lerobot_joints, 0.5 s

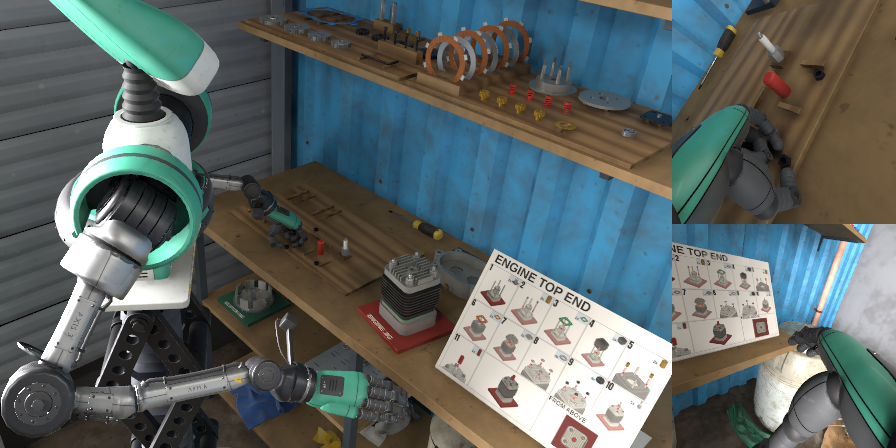R joints -42 36 9 129 -3 -25 67, 383 -293 166, 51 29 -81, 84 -38 39, 96, tips 15 -21 118, 21 115 119, 4 116 120, -12 116 116, -28 111 97. L joints -38 32 21 103 48 -39 -15, 284 446 6, -1 1 -100, -100 -1 1, 12, tips 17 -28 107, 18 -66 107, 7 -44 74, -9 -40 67, -21 -39 60. Torso joints 445. Base. Camera 184 -1098 1038, 13 84 -52, 99 -12 5
{"right_j1.pos": -41.5, "right_j2.pos": 35.7, "right_j3.pos": 8.9, "right_j4.pos": 129.1, "right_j5.pos": -2.6, "right_j6.pos": -25.3, "right_j7.pos": 67.4, "right_grip.pos": 100, "right_thumb_x.pos": 15.5, "right_thumb_y.pos": -20.7, "right_thumb_z.pos": 118.1, "right_index_x.pos": 21.4, "right_index_y.pos": 115.3, "right_index_z.pos": 118.7, "right_middle_x.pos": 3.7, "right_middle_y.pos": 115.7, "right_middle_z.pos": 120.1, "right_ring_x.pos": -12.2, "right_ring_y.pos": 115.6, "right_ring_z.pos": 116.5, "right_little_x.pos": -27.7, "right_little_y.pos": 111.4, "right_little_z.pos": 97.2, "left_j1.pos": -38.4, "left_j2.pos": 31.6, "left_j3.pos": 21.0, "left_j4.pos": 103.1, "left_j5.pos": 48.1, "left_j6.pos": -38.5, "left_j7.pos": -15.5, "left_grip.pos": 13, "left_thumb_x.pos": 17.1, "left_thumb_y.pos": -27.5, "left_thumb_z.pos": 106.6, "left_index_x.pos": 17.6, "left_index_y.pos": -65.8, "left_index_z.pos": 107.3, "left_middle_x.pos": 6.7, "left_middle_y.pos": -43.6, "left_middle_z.pos": 73.9, "left_ring_x.pos": -9.5, "left_ring_y.pos": -39.8, "left_ring_z.pos": 66.5, "left_little_x.pos": -21.0, "left_little_y.pos": -38.6, "left_little_z.pos": 60.0, "t1.pos": 445.1, "forward.pos": 0.0, "left.pos": 0.0, "turn_left.pos": 0.0}

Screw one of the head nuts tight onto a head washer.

{"right_j1.pos": -41.6, "right_j2.pos": 35.7, "right_j3.pos": 8.9, "right_j4.pos": 129.2, "right_j5.pos": -2.7, "right_j6.pos": -25.3, "right_j7.pos": 67.3, "right_grip.pos": 100, "right_thumb_x.pos": 15.5, "right_thumb_y.pos": -20.9, "right_thumb_z.pos": 118.0, "right_index_x.pos": 21.4, "right_index_y.pos": 115.4, "right_index_z.pos": 118.7, "right_middle_x.pos": 3.8, "right_middle_y.pos": 115.9, "right_middle_z.pos": 119.6, "right_ring_x.pos": -12.1, "right_ring_y.pos": 115.4, "right_ring_z.pos": 116.9, "right_little_x.pos": -27.9, "right_little_y.pos": 113.3, "right_little_z.pos": 96.4, "left_j1.pos": -38.6, "left_j2.pos": 31.5, "left_j3.pos": 20.9, "left_j4.pos": 102.9, "left_j5.pos": 48.2, "left_j6.pos": -38.1, "left_j7.pos": -15.8, "left_grip.pos": 3, "left_thumb_x.pos": 18.1, "left_thumb_y.pos": -32.9, "left_thumb_z.pos": 106.7, "left_index_x.pos": 18.7, "left_index_y.pos": -57.8, "left_index_z.pos": 107.8, "left_middle_x.pos": 6.7, "left_middle_y.pos": -43.5, "left_middle_z.pos": 73.5, "left_ring_x.pos": -9.5, "left_ring_y.pos": -39.8, "left_ring_z.pos": 66.4, "left_little_x.pos": -21.3, "left_little_y.pos": -39.1, "left_little_z.pos": 59.7, "t1.pos": 445.0, "forward.pos": 0.0, "left.pos": 0.0, "turn_left.pos": 0.0}
